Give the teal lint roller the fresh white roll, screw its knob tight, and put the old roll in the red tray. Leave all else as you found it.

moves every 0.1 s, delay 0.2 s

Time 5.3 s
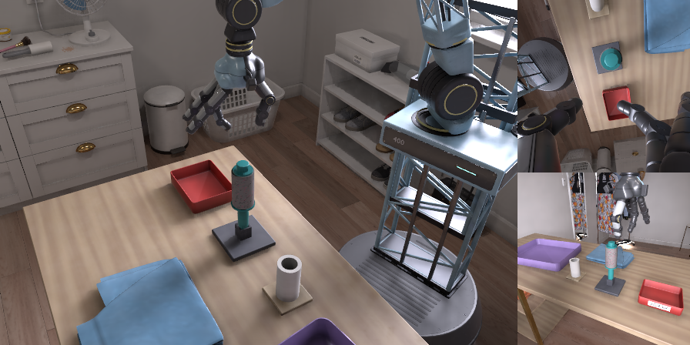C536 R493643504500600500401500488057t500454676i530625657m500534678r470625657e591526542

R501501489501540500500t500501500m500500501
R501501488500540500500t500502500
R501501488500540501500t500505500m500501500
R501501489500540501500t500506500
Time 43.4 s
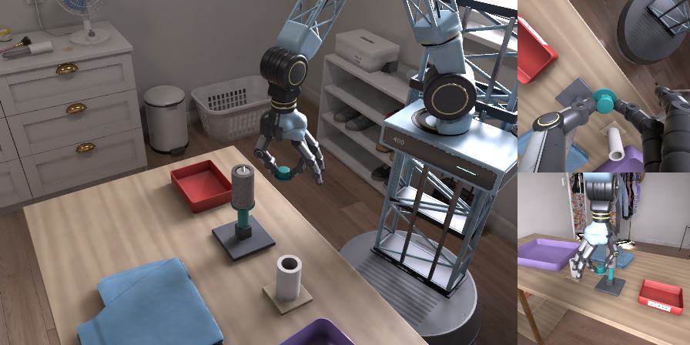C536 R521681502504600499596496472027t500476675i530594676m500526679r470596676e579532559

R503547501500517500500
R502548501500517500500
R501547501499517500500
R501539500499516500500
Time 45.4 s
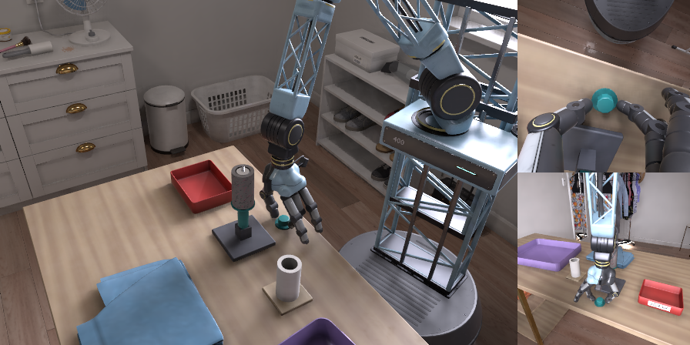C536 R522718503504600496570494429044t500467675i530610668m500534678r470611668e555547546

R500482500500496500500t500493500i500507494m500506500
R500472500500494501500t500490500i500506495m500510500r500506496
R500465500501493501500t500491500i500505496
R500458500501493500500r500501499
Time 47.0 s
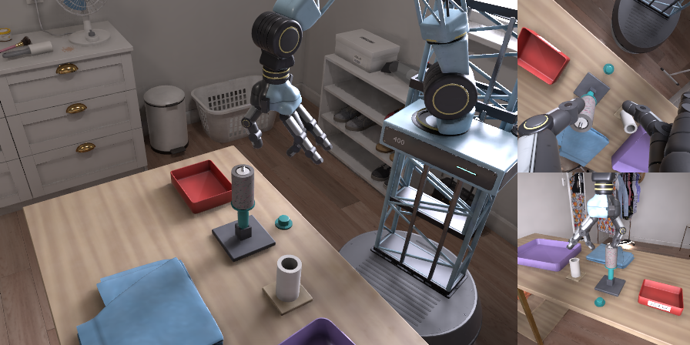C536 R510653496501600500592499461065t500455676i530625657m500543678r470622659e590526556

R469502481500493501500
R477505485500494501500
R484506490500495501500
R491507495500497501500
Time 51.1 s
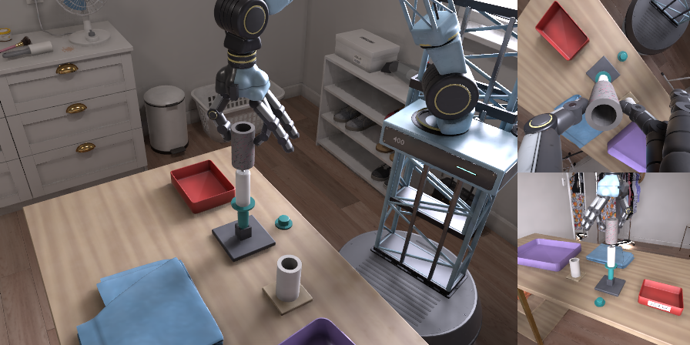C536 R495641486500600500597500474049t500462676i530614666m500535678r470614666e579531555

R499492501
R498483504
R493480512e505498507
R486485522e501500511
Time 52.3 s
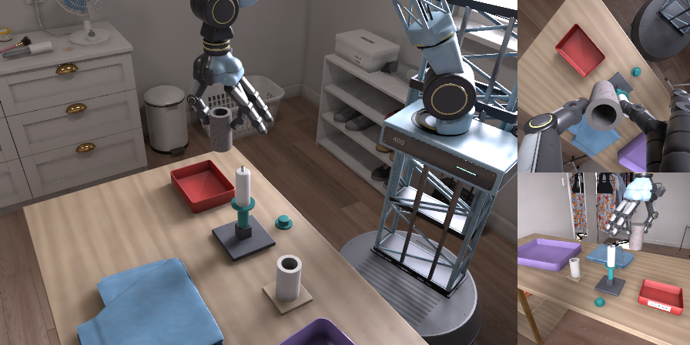C536 R478647513501600500597499474049t500462676i530614666m500535678r470614666e571537566

R481534530
R481535529
R483538527
R485540524
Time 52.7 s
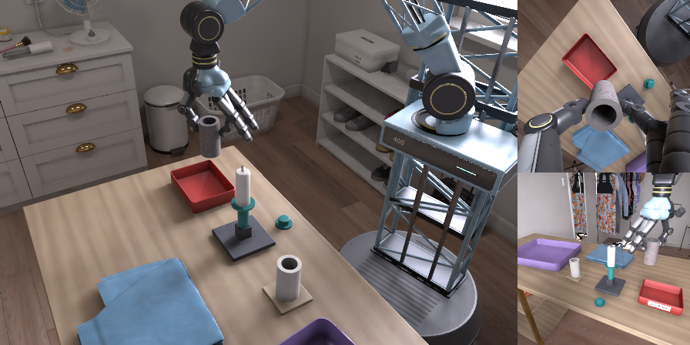C536 R469662526501600500597499474049t500462676i530614666m500535678r470614666e562544572

R488540520
R491538516
R494532510
R497526505
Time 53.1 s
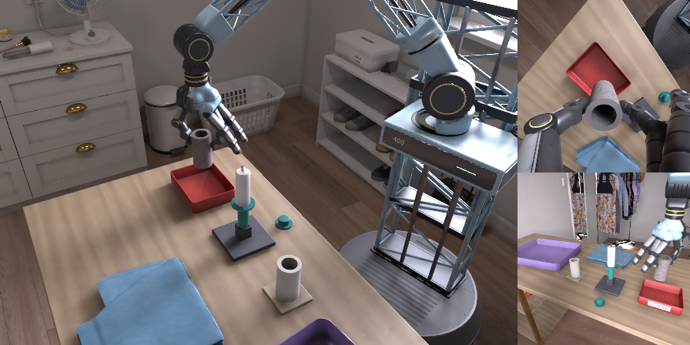C536 R463679536501600500596499474049t500462676i530614666m500535678r470614666e553552577

R499517501e493508504
R500510500
R501504501
hold
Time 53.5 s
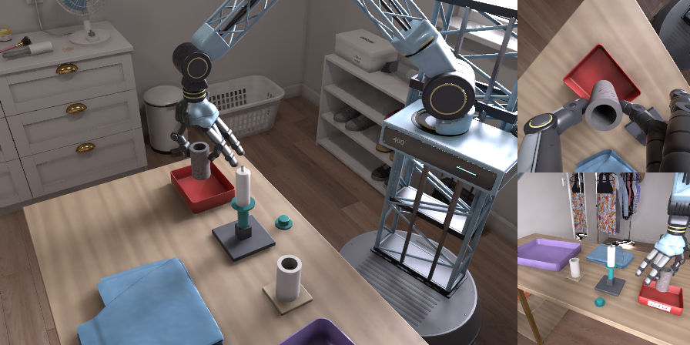C536 R462689538500600500597500474049t500462676i530614666m500535678r470614666e549557578

R500499500
hold
R500501500
R500506500
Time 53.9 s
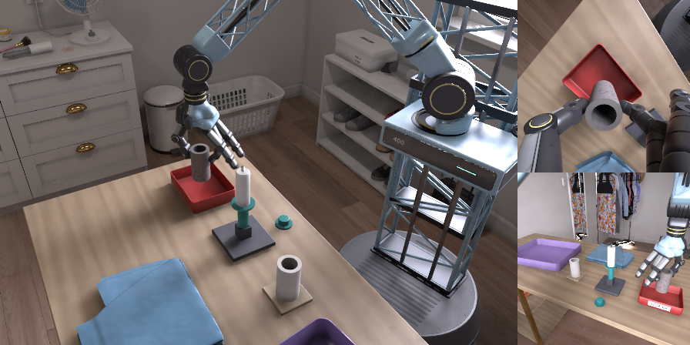C536 R462690538500600500597500474049t500462676i530614666m500535678r470614666e549557578

R500512500
R500520500
R500525500
R500523500
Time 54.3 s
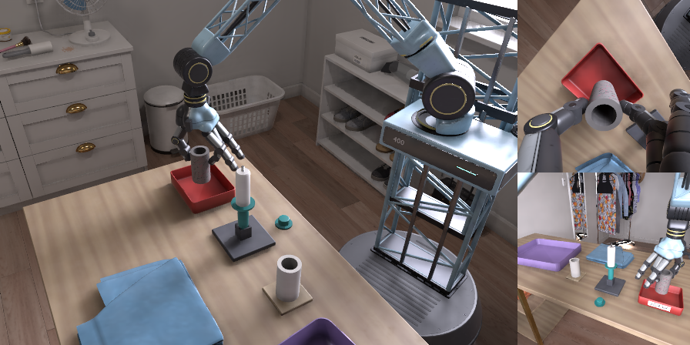C536 R462694538500600500596500474049t500462676i530614666m500535678r470614666e547559578

R500518499
R501511500
R501506500t500501500
Rm500499500
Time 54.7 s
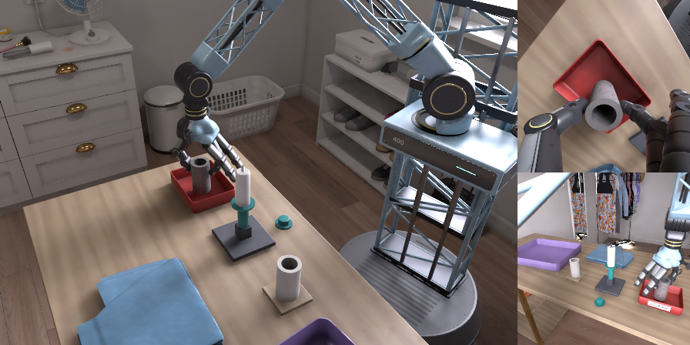C536 R462703538500600500597500474049t500462676i530614666m500535678r470614666e543563578

Rt500499500m500501500
hold
Rt500499500m500501500
Rt500499500m500501500
Rt500496500m500503500
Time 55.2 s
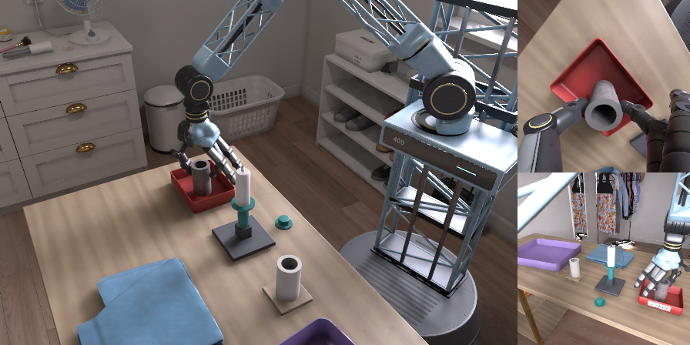C536 R462704538500600500596500474053t500460676i530614666m500537678r470614666e543563578

Rt500492500i500503497m500507500r500504497
Rt500491500i500507494m500509500r500507495
Ri500509493m500507500r500509493
Rt500497500i500508494
Rr500504496
Ri500502498r500503498
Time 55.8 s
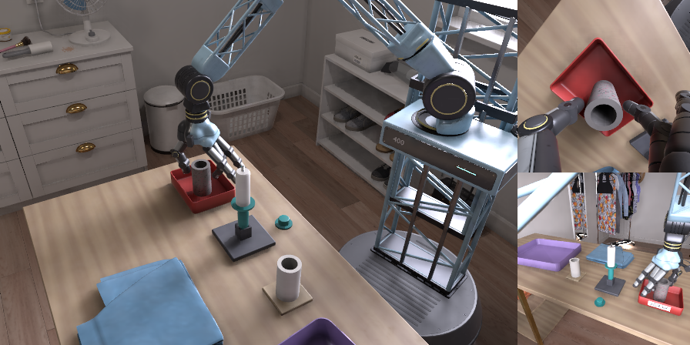C536 R462704538500600500596500474069t500453676i530623659m500545678r470622659e543563578

R500496500t500502500m500497500
R500490500t500503500i500498502m500496500r500497503
R500480500t500501500i500502498m500499500r500500499
R500470500i500503497r500501499
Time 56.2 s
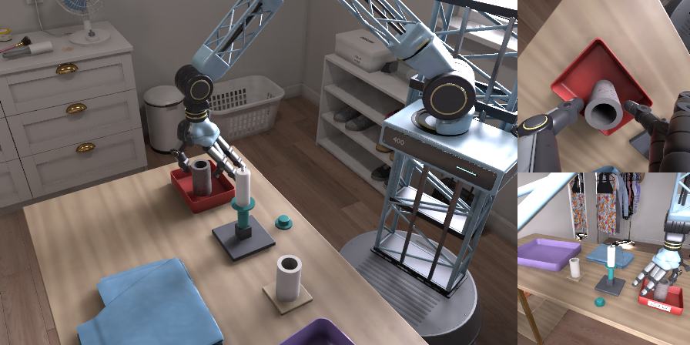C536 R462702538500600500597500474067t500454676i530622659m500544678r470624658e544562578

R501460500i500503497m500501500
R502452498i500503497
R504449493i500504496
R507450487
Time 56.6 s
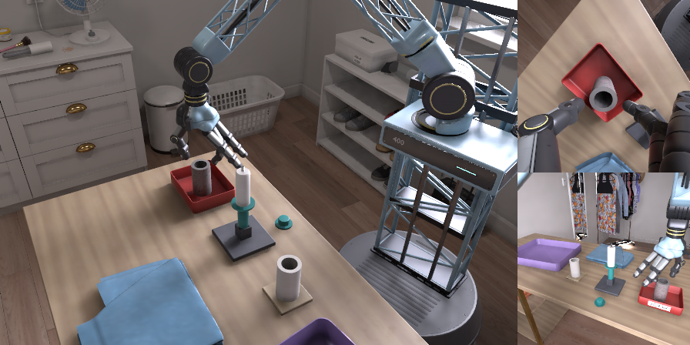C536 R462686538500600500596500474066t500454676i530622660m500544678r470625656e551554577

R511454481
R515458476
R518463469
R521468465
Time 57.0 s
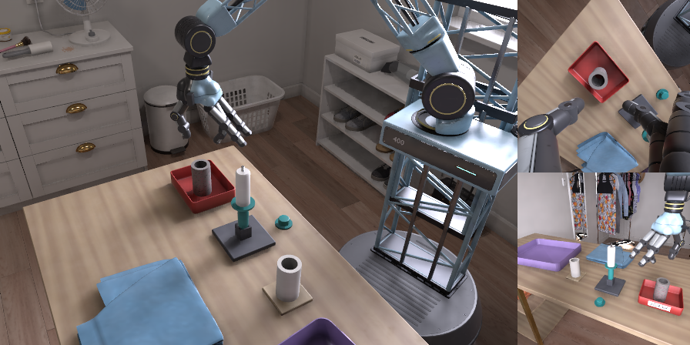C536 R467665530500600500597500474066t500454676i530622660m500544678r470625656e561545573

R523474461
R524479459
R525484458e512490486
R526487457e510492486
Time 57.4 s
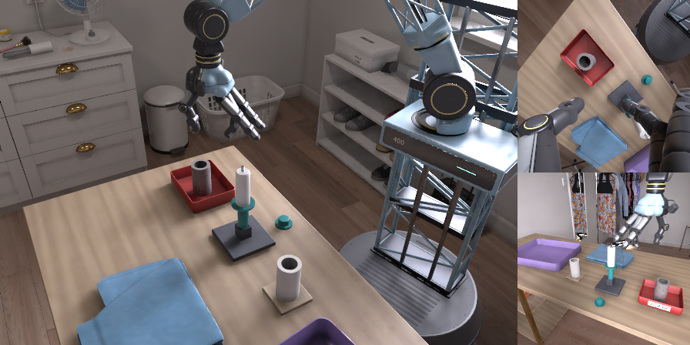C536 R476653514500600500596500474066t500454676i530622660m500544678r470625656e569538566

R526490456e509493484
R527493455e507494483
R527496455
R527497456
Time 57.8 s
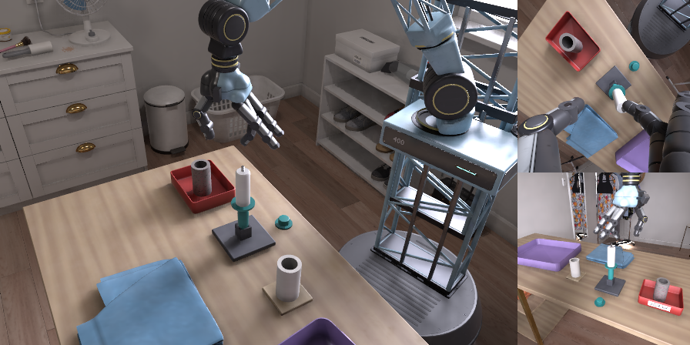C536 R488649495500600500596500474066t500454676i530622660m500544678r470625656e573535559

R527499455
R527502455
R526505456
R526508456
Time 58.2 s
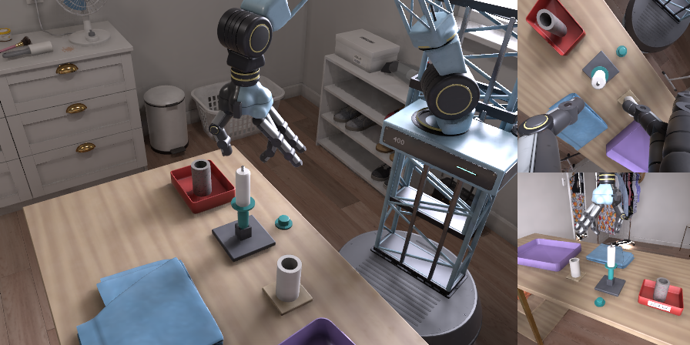C536 R500649475500600500596500474066t500454676i530622660m500544678r470625656e575533550

R526512456
R526516458
R524522461
R522528464
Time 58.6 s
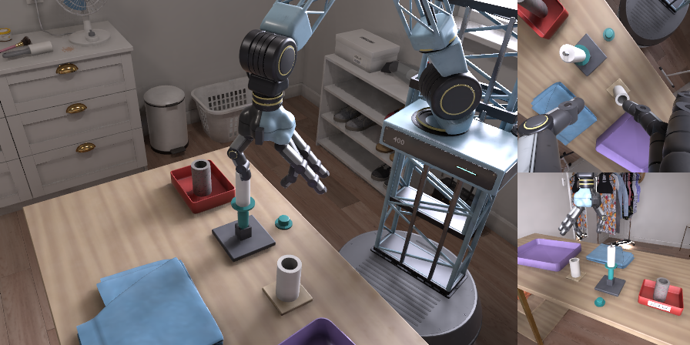C536 R511654456500600501596500474066t500454676i530622660m500544678r470625656e572535541

R518535468
R516541474e482516480
R512542482e482517483
R507539489e484515486
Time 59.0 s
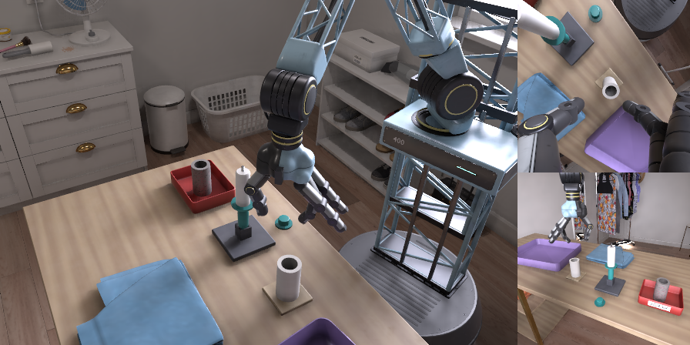C536 R519669442501600501596500474066t500454676i530622660m500544678r470625656e566541531

R504532494499500501500e488512489
R502524498
R501517500
R500510500
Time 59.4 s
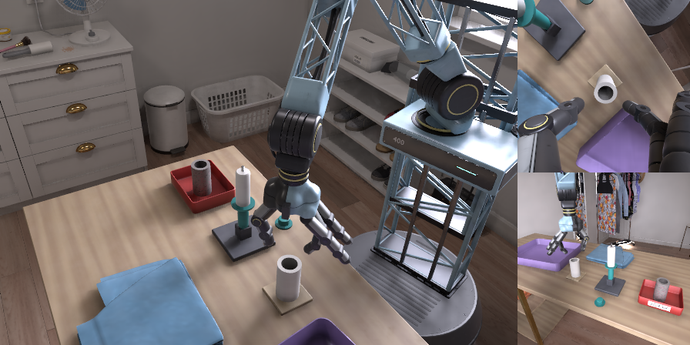C536 R521683439500600500596500473066t500454676i530622660m500544678r470625656e560547525

R500505500
hold
hold
R500506500t500502500i500503497m500498500
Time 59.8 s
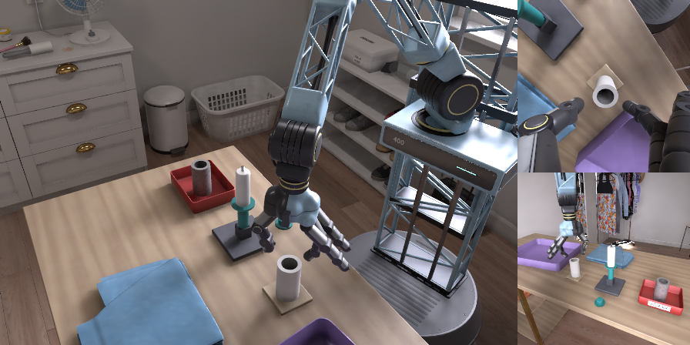C536 R522686439500600500596500474066t500454676i530622660m500544678r470625656e559548525

R501513500t500501500m500499500
R502522500t500503499i500501499m500496499r500496503
R503527500t500501500i500503497m500499500r500499500
R502527500t500505500m500496500
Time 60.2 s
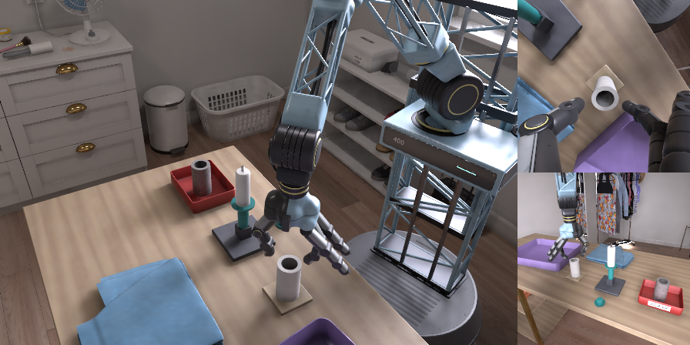C536 R522691439500600500596500474064t500455676i530621660m500542678r470624657e557550523

R501523500t500507500m500493500r500502498
R500516501t500510500m500495500
R501510500t500505500m500495500r500501500
Rt500505500m500500501
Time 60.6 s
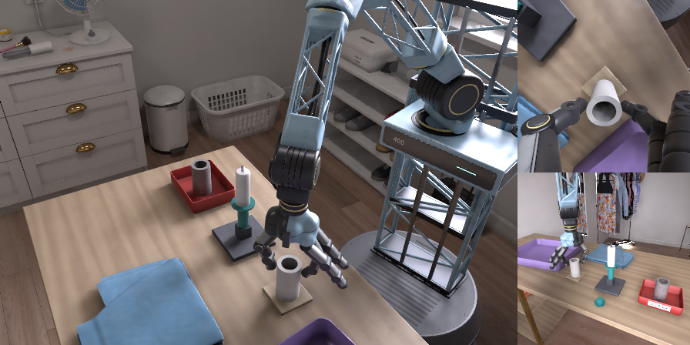C536 R522701439500600500596500473053t500461676i530620661m500537678r470624657e553555519

R500501500t500501499i500503497m500495499r500498502
Ri500501499r500494506
Rt500502500i500499500m500494499r500493506
R500499500r500492506
